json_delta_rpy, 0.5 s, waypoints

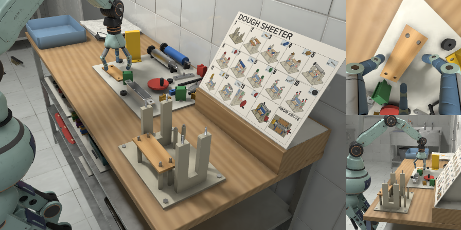R 509 245 53, 0 -1 -100, 100 7 0, 91, tips 0 -53 147, 46 27 147, -46 27 147. Base. Camera 13 -978 660, 46 69 -56, 84 -54 2

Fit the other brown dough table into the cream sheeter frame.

{"arm": {"position": {"x": -0.7, "y": 1.8, "z": -31.6}, "rotation": {"roll": 1.0, "pitch": 0.3, "yaw": 0.4}, "thumb": {"thumb_x": 0.0, "thumb_y": 0.5, "thumb_z": 0.1}, "index": {"index_x": 0.0, "index_y": -0.1, "index_z": 0.1}, "middle": {"middle_x": 0.1, "middle_y": 0.6, "middle_z": 0.2}}, "base": {"forward": -0.1, "left": 0.0, "turn_left": 0.0}}
